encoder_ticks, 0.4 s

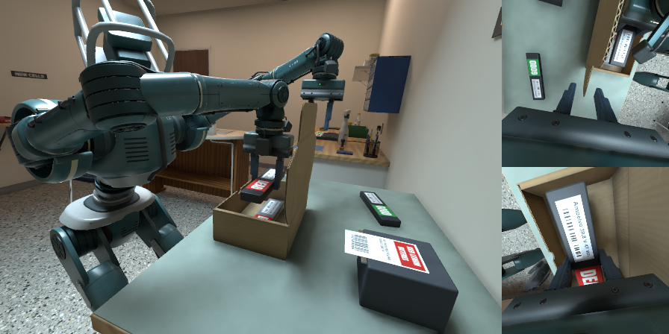R joints 109 6 -94 76 -71 93 -25, 467 30 962, -1 0 -100, 100 7 -1, 48. L joints 123 29 -103 58 -58 102 -55, 546 201 1095, 2 -18 -98, -100 -6 0, 35. Torso joints 274. Base. Camera 662 -469 1153, -41 87 -28, 90 44 4
3289,2119,976,2909,1242,3106,1765,48,3451,2374,872,2705,1386,3210,1426,35,274,0,0,2048

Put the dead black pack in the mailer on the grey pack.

3251,2127,934,2945,1213,3044,1780,38,3452,2374,871,2708,1385,3209,1429,35,274,0,0,2048
